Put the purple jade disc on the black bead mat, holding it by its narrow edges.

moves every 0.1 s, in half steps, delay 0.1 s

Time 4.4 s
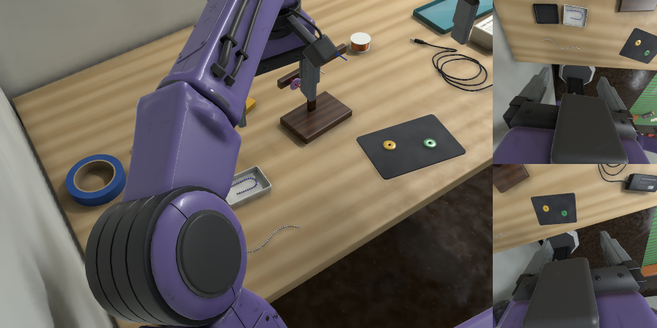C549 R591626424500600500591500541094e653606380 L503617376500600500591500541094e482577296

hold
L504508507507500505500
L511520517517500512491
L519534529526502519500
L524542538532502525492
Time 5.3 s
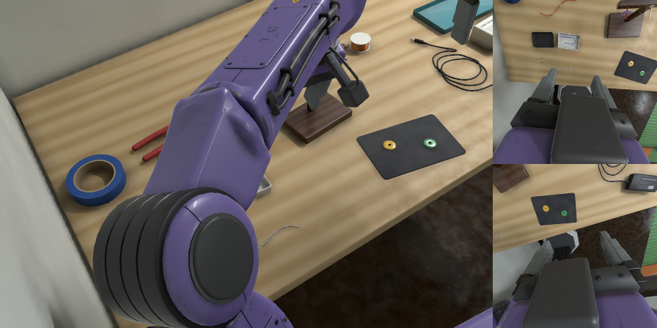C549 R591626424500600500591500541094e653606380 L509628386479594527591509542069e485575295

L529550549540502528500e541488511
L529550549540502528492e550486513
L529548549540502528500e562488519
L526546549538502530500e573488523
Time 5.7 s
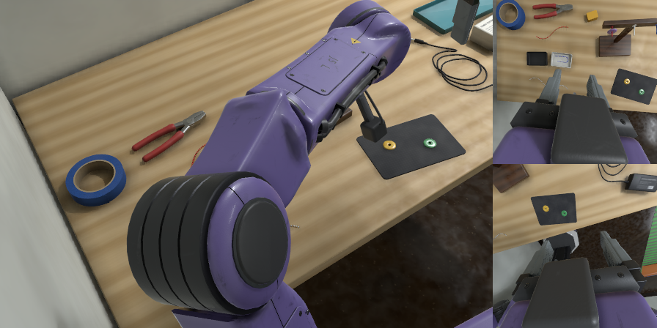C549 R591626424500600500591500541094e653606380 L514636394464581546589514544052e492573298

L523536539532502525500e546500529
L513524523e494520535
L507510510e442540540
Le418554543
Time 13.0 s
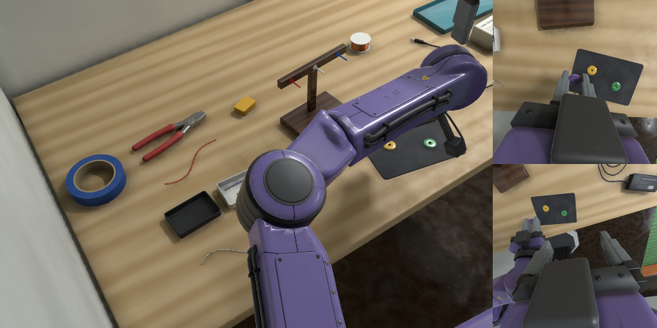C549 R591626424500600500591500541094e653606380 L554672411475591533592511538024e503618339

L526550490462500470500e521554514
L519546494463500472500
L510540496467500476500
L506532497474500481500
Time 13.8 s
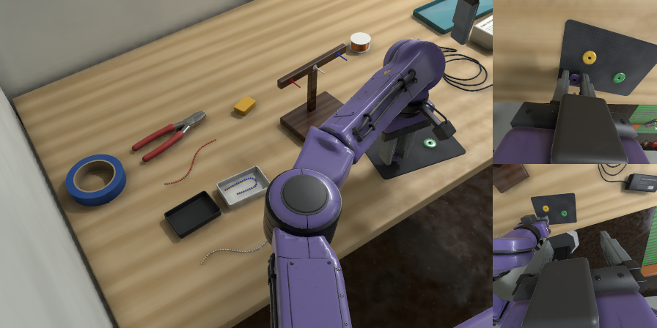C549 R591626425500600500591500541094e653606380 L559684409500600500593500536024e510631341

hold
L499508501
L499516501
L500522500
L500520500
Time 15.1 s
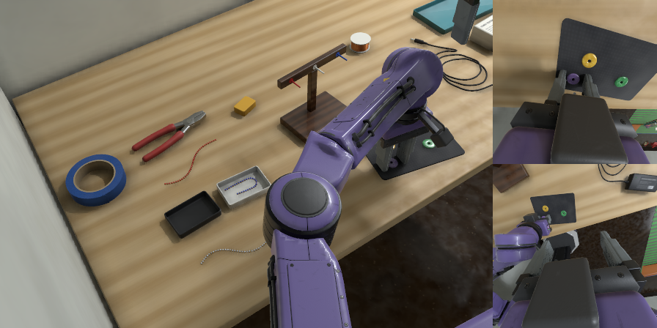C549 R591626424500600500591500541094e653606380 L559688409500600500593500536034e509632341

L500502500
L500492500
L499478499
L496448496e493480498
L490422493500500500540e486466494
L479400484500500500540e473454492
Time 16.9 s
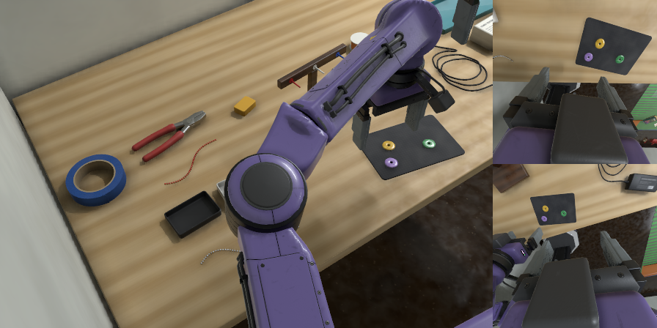C549 R591626424500600500591500541094e653606380 L551661402500600501593500536094e498618338

hold
hold
hold
hold
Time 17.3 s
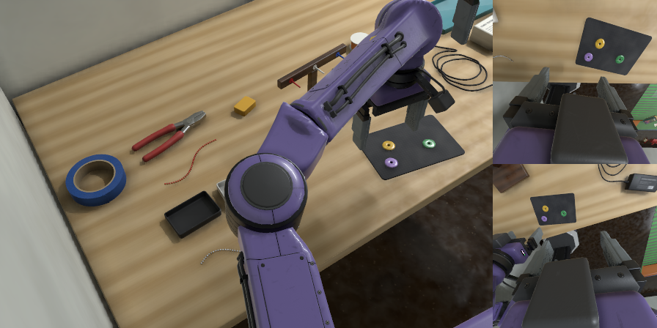C549 R591626425500600500591500541094e653606380 L551661402500600501593500536094e498618338

done
